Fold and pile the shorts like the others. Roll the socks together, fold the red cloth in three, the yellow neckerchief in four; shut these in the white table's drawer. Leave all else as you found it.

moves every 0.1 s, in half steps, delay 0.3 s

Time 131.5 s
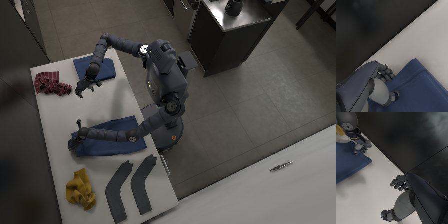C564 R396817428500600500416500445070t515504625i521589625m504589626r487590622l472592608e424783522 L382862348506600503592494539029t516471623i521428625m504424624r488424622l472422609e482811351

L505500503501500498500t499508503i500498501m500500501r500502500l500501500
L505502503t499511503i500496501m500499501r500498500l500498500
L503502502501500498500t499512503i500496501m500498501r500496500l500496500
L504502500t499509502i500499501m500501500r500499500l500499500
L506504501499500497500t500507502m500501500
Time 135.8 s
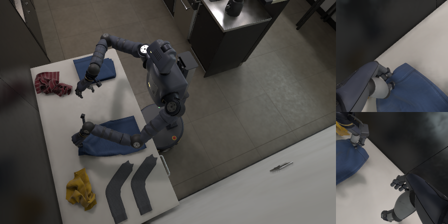C564 R396817428500600500416500445070t515504625i521589625m504589626r487590622l472592608e424783522 L393844352504600502592496539000t514449619i522441625m503443625r487448622l472446609e490814342

L507492504
Lt506472482m502512494r500501500
Ll500501500
hold
hold
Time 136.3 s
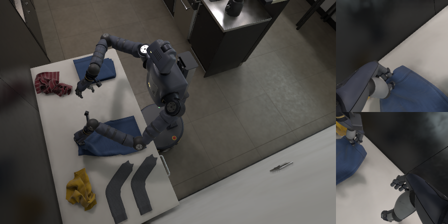C564 R396817428500600500416500445070t515504625i521589625m504589626r487590622l472592608e424783522 L396840354500600500592500539000t515450619i522442626m503443625r487448622l472446609e492815340

hold
hold
hold
L503494502501500503500
L508488502
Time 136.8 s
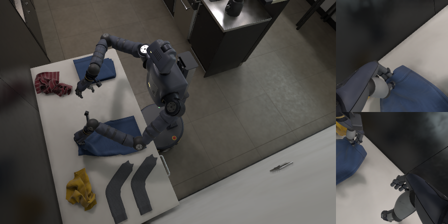C564 R396817428500600500416500445070t515504625i521589625m504589626r487590622l472592608e424783522 L396840354501600500592500539000t515450620i523441626m504443625r487448622l472447609e492815340

L514482504498500503500
L517478507497500505500
L524472511496500507500
L528468511495500509500
L530468512497500510500
L531470513496500511500
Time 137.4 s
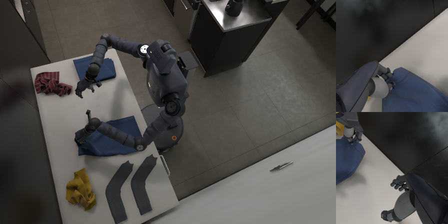C564 R396817428500600500416500445070t515504625i521589625m504589626r487590622l472592608e424783522 L398837355497600499592503539000t515450620i523441626m504443625r487448622l472447609e494816339

L533470514496500511500e522504482
L534472513495500513500
L534474513494500515500
L536476514494500515500
L534478513494500515500
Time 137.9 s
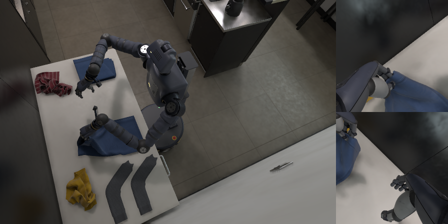C564 R396818428500600500416500445070t515504625i521589625m504589626r487590622l472592608e424783522 L406828358488599495591513539000t515450620i523441626m504443625r487448622l472447609e499818335

L528484511493500512500
L520488509495500509500
L515492506497500505500
L508496502498500503500
hold
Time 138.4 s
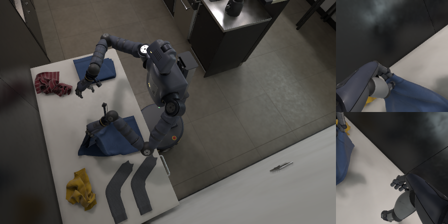C564 R396817428500600500416500445070t515504625i521589625m504589626r487590622l472592608e424783522 L414822361474596489588528538000t515449620i523441626m504443625r487448622l472447609e506820332

hold
hold
hold
B496500500
B485500500
B471500501
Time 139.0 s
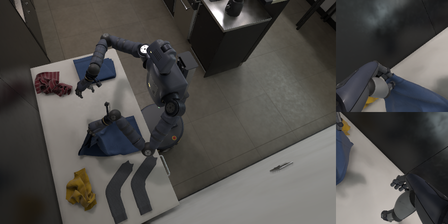C564 R396817428500600500416500445070t515504625i521589625m504589626r487590622l472592608e424783522 L416821362472595488587531537000t515449620i523441626m504443625r487448622l472447609e507821332

B457500501
B447500502
B441500502
B439500502
B441500502
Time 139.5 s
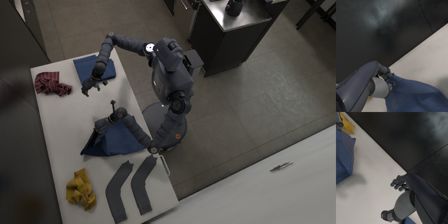C564 R408818434500600500416500445070t515504625i521589625m504589626r487590622l472592608e434783526 L428822367472595488587531538000t515449620i523441626m504443625r487448622l472447609e517821337

B447500502
B457500502
B469500501
B484500500
hold
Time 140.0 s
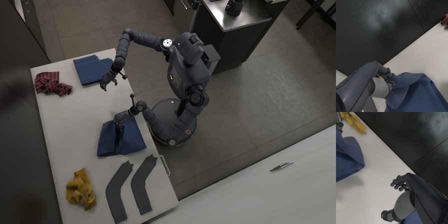C564 R437817446500600499417499445070t515504625i521589625m504589626r487590622l472592608e462783538 L457821380471595487587531538000t515449620i523441626m504443625r487448622l472447609e546821349

hold
hold
hold
hold
hold
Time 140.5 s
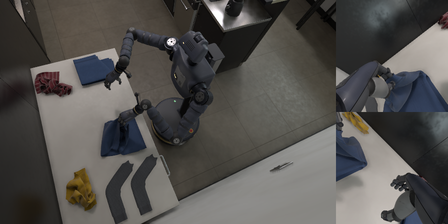C564 R441818448500600500417500445070t515504625i521589625m504589626r487590622l472592608e469783542 L462822382472595487587531538000t515449620i523441626m504443625r487448622l472447609e554821353

hold
hold
hold
hold
hold
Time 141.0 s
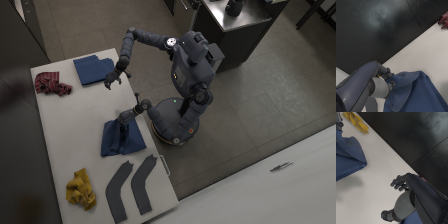C564 R441818448500600500417500445070t515504625i521589625m504589626r487590622l472592608e469783542 L462821382472595487587531538000t515449620i523441626m504443625r487448622l472447609e554821353

hold
hold
R499500497500496500500
R496500495499492502500
R492502490497486501500
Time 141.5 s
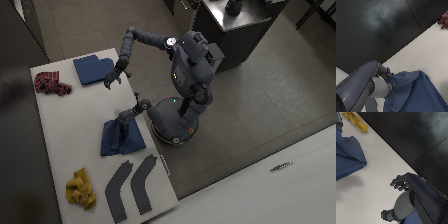C564 R441818448500600500417500445070t515504625i521589625m504589626r487590622l472592608e469783542 L462821382472595487587531538000t515449620i523441626m504443625r487448622l472447609e553821353

R486502487497480501500
R484502484495474501500
R483502481495470501500
R482504480496470502500
R482504480495468501500
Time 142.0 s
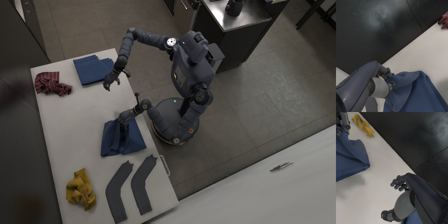C564 R439818446499600498424498435070t515504625i521589625m504589626r487590622l472592608e469783542 L462821382472595487587531538000t515449620i523441626m504443625r487448622l472447609e554821353

R482504480495466501500
R482502480494466503500
R482502480494468503500
R481504482495468501500
R482504480495466501500
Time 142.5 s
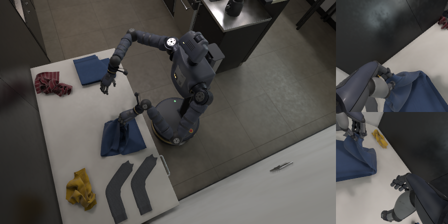C564 R434819440500600493447494415070t515504625i521589625m504589626r487590622l472592608e469784540 L462821382472595487587531538000t515449620i523441626m504443625r487448622l472447609e554821353

R482504480495464504500
R482504480495466504500
R482502480495466501500
R482502480495466501500e488502461
R479504481496466502500
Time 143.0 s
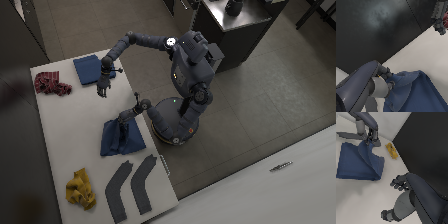C564 R429820435500599489476489404070t515504625i521589625m504589626r487590622l472592608e467787535 L462821382472595487587531538000t515449620i523441626m504443625r487448622l472447609e554821353

R479504481495466504500
R482504480495466504500
R482504480496466502500
R480502479496466502500
R480502479495468501500
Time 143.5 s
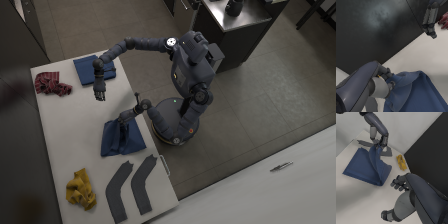C564 R424821429503599484507484402070t515504625i521589625m504589626r487590622l472592608e464788524 L462821382472595487587531538000t515449620i523441626m504443625r487448622l472447609e554821353

R482504480496470502500
R485502482496474502500
R488502486496478502500
R490502489496484502500
R492500493499488502500
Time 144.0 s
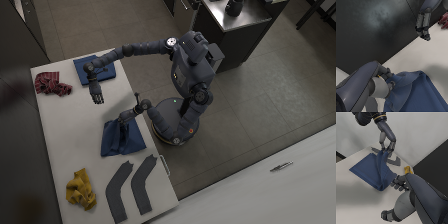C564 R419822423507598482536481409070t515504625i521589625m504589626r487590622l472592608e462787506 L462821382472595487587531538000t515449620i523441626m504443625r487448622l472447609e554821353

hold
hold
R500502500
hold
hold
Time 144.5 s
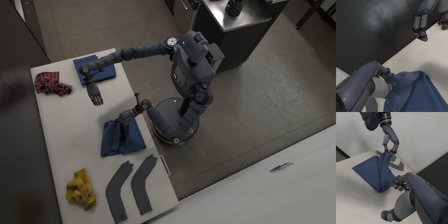C564 R417822421508598481546479414070t515504625i521589625m504589626r487590622l472592608e463783494 L462821382472595487587531538000t515449620i523441626m504443625r487448622l472447609e554821353

R497498498499504502500
R491496495498508503500
R484496491498514503500
R479496488499520506500
R475496483498526508500
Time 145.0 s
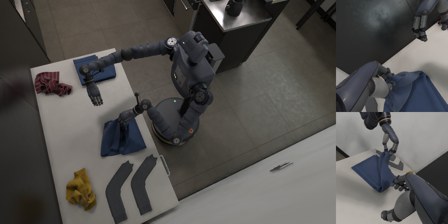C564 R416822421506598480544479413070t515504625i521589625m504589626r487590622l472592608e463783494 L462821382472595487587531538000t515449620i523441626m504443625r487448622l472447609e554821353

R472494481497530510500
R468492479496532511500
R468492479496532511500e498500520
R473496482497528510500
R478496487496522507500
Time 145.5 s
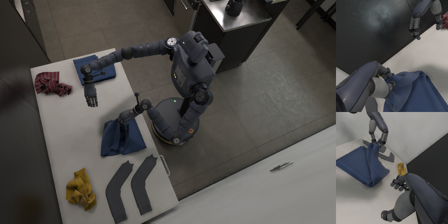C564 R409821417496598478526480406070t515504625i521589625m504589626r487590622l472592608e462785497 L462821382472595487587531538000t515449620i523441626m504443625r487448622l472447609e554821353

R483496490497516505500
R489496491498512503500
R494498494
R498500499499502502500
hold
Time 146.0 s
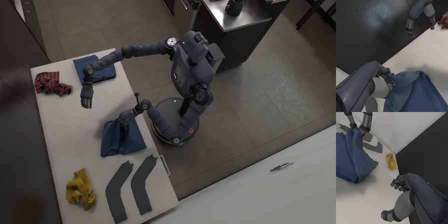C564 R403820413485596478507479403070t515504625i521589625m504589626r487590622l472592608e462785500 L462821382472595487587531538000t515449620i523441626m504443625r487448622l472447609e554821353

hold
R504500505501498498500 L506502501499502502500
R508500510501494498500 L511506502496504502500
R513498517502492497500 L518512501495508504500
R519498523503490495500 L524516502495510504500
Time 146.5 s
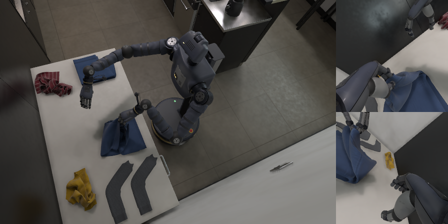C564 R402820412484596477505478403070t515504625i521589625m504589626r487590622l472592608e462785501 L462821382472595487587531538000t515449620i523441626m504443625r487448622l472447609e554821353

R523498528503488495500 L528522503494510506500
R528500531503486495500 L531526507493512508500
R529500533504486493500 L533530508492512509500
R530500532502486492500 L533530508489512510500
R530500532501486494500 L530532508491510511500
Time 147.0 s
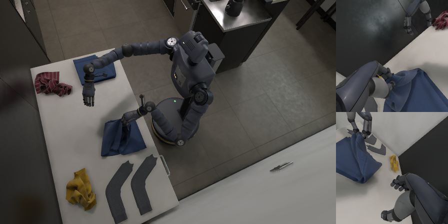C564 R407820418489597478513480403070t515504625i521589625m504589626r487590622l472592608e462786504 L467826383466593485588537530000t515449620i523441626m504443625r487448622l472447609e561823350

R531500530503488495500e501500531 L527532509492508509500
R532500528503488495500e501496531 L526534511491506511500
R533500526501488494500 L526534511491506511500
R533502526501490494500 L527536513493506512500
R533502526501490494500 L524536514492506514500
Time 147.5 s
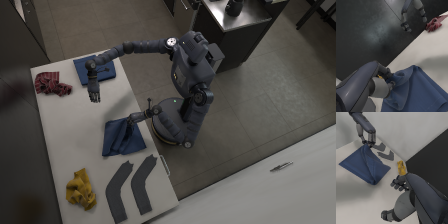C564 R415820426497598480524481405070t515504625i521589625m504589626r487590622l472592608e462787512 L475834385457588481587547518000t515449620i523441626m505443625r487448622l472447609e575826348

R533504526500490496500 L523538516490504513500e543512509
R533506526500490496500 L522538513490504513500e541510510
R534506525500490496500 L521540515492504514500e540514514
R535506523500492496500 L519540516492502514500e537518520
R532506521500494496500 L516536516493502512500
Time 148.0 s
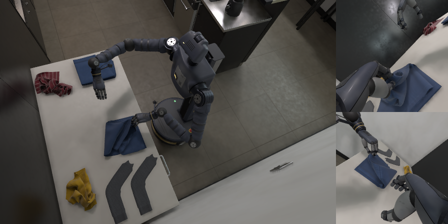C564 R424821433503598481532481407070t515504625i521589625m504589626r487590622l472592608e464788520 L481843388446581477581557510000t515449620i523441626m505443625r487448622l472447609e588830350

R525504517499494497500 L514530515494502510500
R518502513499496497500 L510522511495502509500
R514502508 L508516507496502507500
R507502504 L502510504
R503500499500498500500
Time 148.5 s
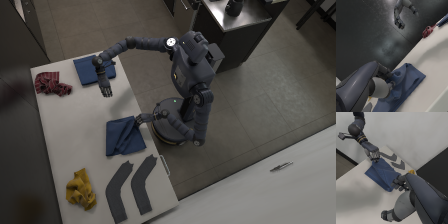C564 R432822439507598481538480410070t515504625i521589625m504589626r487590622l472592608e466790528 L485852392437573473575567504000t515449620i523441626m505443625r487448622l472447609e597834354

L500500500
hold
hold
hold
hold
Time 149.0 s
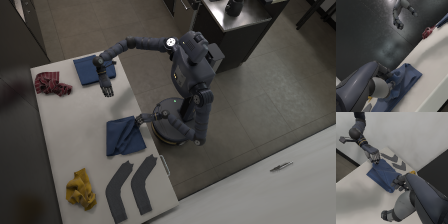C564 R434822439508598481539479410070t515504625i521589625m504589626r487590622l472592608e466791529 L485854392435571473573568502000t515449620i523441626m505443625r487449622l472447609e599835356

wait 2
Lt505475485i497524490
Lt502489495i497516494m500507497r500498500l500497500
Lt501509503i499504498m500500499r500493500l500494500
Lt501516505i500501499m500498500r500492500l500493500
Lt501518505l500494500
Lt501514503
Lt500506500i500497500m500497500r500497500l500496500
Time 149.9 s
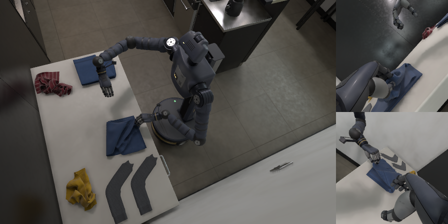C564 R434822439508598481539479410070t515504625i521589625m504589626r487590622l472592608e466791529 L485854392435571473573568502000t515457622i521442625m504442625r487443622l473442609e599835356

Lt500501500
hold
Lt500499500
Lt500502500i500497500m500498500r500498500l500498500
hold
L502500501m500498500
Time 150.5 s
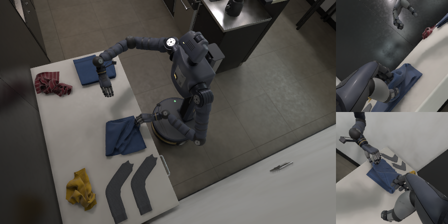C564 R434822439508598481539479410070t515504625i521589625m504589626r487590622l472592608e466791529 L485854392435571473573568502016t515469625i521438625m504438625r487437622l473435609e599835356

hold
Lt500502499i500498500m500497500r500497500l500497500
Lt500502500
hold
Lt500501500
L503498499t500503500i500497500m500498500r500498500l500498500
hold
L502500501t500502500m500498500
hold
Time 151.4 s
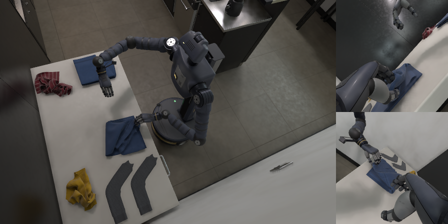C564 R434822439508598481539479410070t515504625i521589625m504589626r487590622l472592608e466791529 L486854393435571473573568502023t515472624i521434625m504434625r487433622l473431609e599835356

L502500501t500502500i500498500m500497500r500497500l500497500
L504498500500498500500
L508496502t500504500i500496500m500496500r500495500l500495500
L516490505501500498500
L523486504502500497500t500505500i500495500m500496500r500496499l500496500
L527482505503500495500
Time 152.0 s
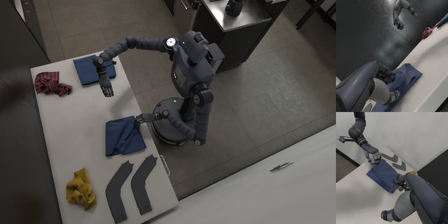C564 R434822439508598481539479410070t515504625i521589625m504589626r487590622l472592608e466791529 L486854393435571472573568503031t515476624i521431625m504430625r487430622l473428609e599835356

L527476505503500495500t500505500i500495500m500495500r500496500l500496500
L526474504503500495500i500497500m500497500
L522474499502500492500t500504500i500496500m500496500r500496500l499496500
L515474495502500492500e496484479
L507472488502502492500t500503500m500497500r500497500l500497500
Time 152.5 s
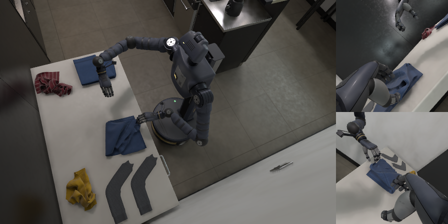C564 R434822439508598481539479410070t515504625i521589625m504589626r487590622l472592608e466791529 L492850394437573473575566504042t515482624i521424625m504425625r487424621l473422609e603833354

L505472480502504489500i500499500
L503470467504506486500t501502500i500498500r500498500
L501466459503508483500m500499500
L500464449504510481500t500502500i500498500m500499500r500498500l500499500
L500464440503512479500m500499500r500499500
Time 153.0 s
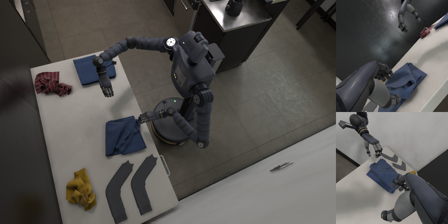C564 R434822439508598481539479410070t515504625i521589625m504589626r487590622l472592608e466791529 L496843392443579476580560504051t514486624i521420625m504420625r487419622l473417609e602828348

L498462432504514474500t500502500i500499500m500498500r500499500l500498500
L496458424505516473500i500499500
L494458415506516471500i500498500m500498500r500498500
L493458413507518469500t500501500l500499500
L492458414506518471500t500501500m500499500
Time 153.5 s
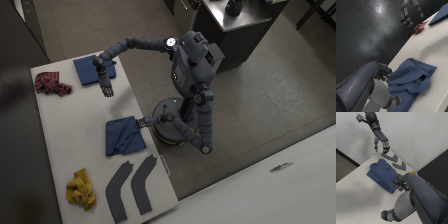C564 R434822439508598481539479410070t515504625i521589625m504589626r487590622l472592608e466791529 L497834378457589483590544497055t515488624i521418625m504418625r487418622l473415609e602808333

L490462422505516475500t500501500
L491470437505514480500t500501500i500499500m500499500
L492478454503510483500
L497486470503508488500
L498494487
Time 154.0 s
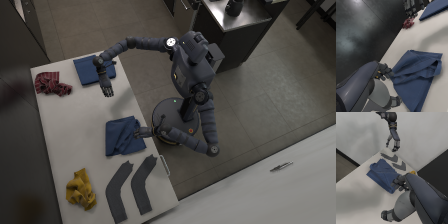C564 R434822439508598481539479410070t515504625i521589625m504589626r487590622l472592608e466791529 L495822353480598492597518483058t515490624i521416625m504416625r487416622l473414609e602786325

hold
hold
L496506507498502499500
L490514513499506497500t500499500i500501500r500501500l500501500
L482522519500512496500m500501500
